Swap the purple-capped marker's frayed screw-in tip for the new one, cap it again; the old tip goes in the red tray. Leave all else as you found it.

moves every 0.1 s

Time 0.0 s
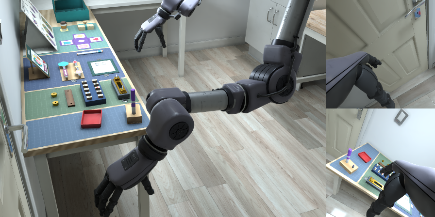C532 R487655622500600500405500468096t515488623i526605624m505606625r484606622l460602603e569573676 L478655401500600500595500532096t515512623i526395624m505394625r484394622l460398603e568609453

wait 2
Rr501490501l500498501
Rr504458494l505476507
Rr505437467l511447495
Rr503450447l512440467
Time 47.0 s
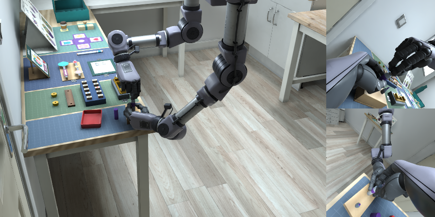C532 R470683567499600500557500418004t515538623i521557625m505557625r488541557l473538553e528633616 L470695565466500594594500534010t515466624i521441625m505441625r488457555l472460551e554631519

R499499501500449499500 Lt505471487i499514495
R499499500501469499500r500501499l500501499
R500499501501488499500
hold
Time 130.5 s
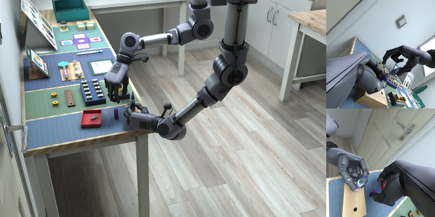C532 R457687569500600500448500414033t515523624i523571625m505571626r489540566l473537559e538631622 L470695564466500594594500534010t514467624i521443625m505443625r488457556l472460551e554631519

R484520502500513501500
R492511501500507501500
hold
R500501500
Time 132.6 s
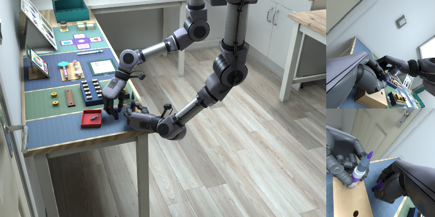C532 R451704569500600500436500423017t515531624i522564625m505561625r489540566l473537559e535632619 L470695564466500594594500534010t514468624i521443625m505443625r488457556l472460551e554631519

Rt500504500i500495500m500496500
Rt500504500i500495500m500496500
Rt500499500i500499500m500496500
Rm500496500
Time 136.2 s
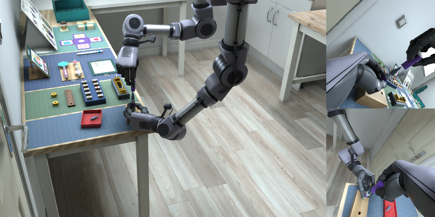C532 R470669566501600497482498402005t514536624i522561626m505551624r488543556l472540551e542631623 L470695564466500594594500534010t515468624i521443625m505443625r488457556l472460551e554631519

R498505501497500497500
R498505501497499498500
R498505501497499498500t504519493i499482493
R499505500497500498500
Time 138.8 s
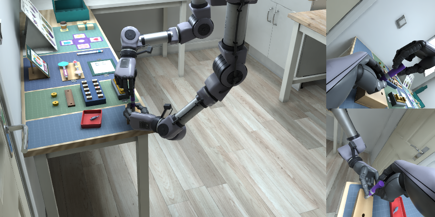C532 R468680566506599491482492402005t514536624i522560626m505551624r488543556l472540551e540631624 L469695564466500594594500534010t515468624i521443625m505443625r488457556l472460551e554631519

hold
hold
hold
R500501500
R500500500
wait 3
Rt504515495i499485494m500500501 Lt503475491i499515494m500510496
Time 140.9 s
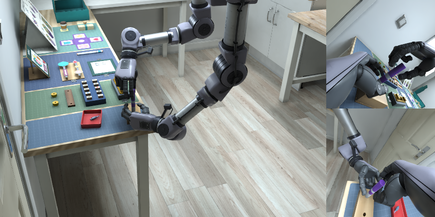C532 R469682566506600492482493402034t515522624i523572626m505571625r489541564l473538558e540631624 L470695564466500594594500534036t514479625i523428625m505428625r489460565l473462558e554631519

Ri500499500l500499502 Ll500501502
hold
Rr500500501
L500500499
Lt501500500
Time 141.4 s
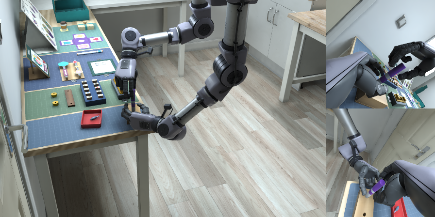C532 R469682566506600492482493402034t515522624i523572625m505571625r489540566l473537559e540631624 L470695564466500594594500534036t514479625i523428625m505428625r489460566l473462559e554631519

R500498500 L501500498
R500491500 L503500491
R500483500 L507500482
R502474500 L510496472
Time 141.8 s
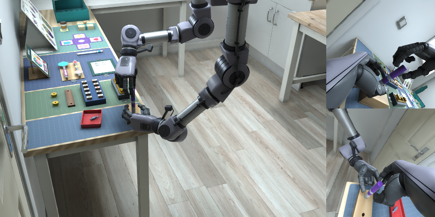C532 R469679566505600492482493402034t515522624i523572625m505571625r489540566l473537559e540631625 L470695562466500594594500534036t515479625i523428625m505428625r489460566l473462559e556632517

R505468500 L512491467
R510467502 L513484467
R513471503 L511479471
R512478503 L508481479
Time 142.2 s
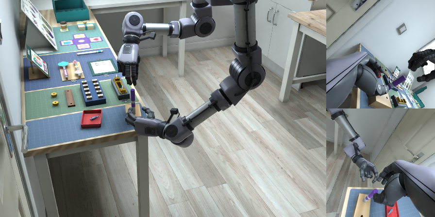C532 R472665567505600492482493402034t515523624i523572625m505571625r489540566l473537559e542630628 L476689547467500594594500533036t515479625i523428625m505428625r489460566l473462559e568630511

R509484502 L505486486
R505492501 L502492493
hold
L500500500
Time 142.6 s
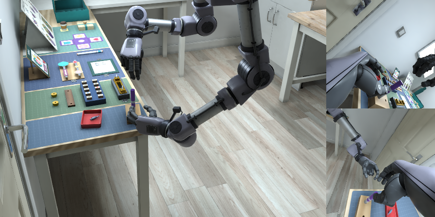C532 R475660567505600492482493402034t515523624i523572625m505571625r489540566l473537559e543630629 L477685543466500594594500534036t515479625i523428625m505428625r489460566l473462559e572629509

hold
hold
hold
hold
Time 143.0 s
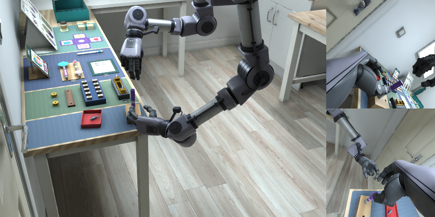C532 R475660567506600492482493402034t515523624i523572625m505571625r489540566l473537559e543630629 L477685543466500594594500534036t515479625i523428625m505428625r489460566l473462559e572629509

hold
hold
hold
hold
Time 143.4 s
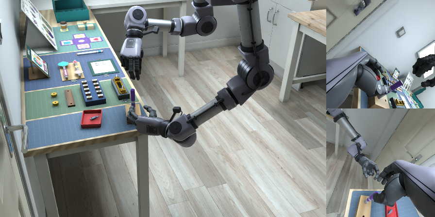C532 R475660567506600492482493402034t515523624i523572625m505571625r489540566l473537559e543630629 L477685543466500594594500534036t515479625i523428625m505428625r489460566l473462559e572629509

done
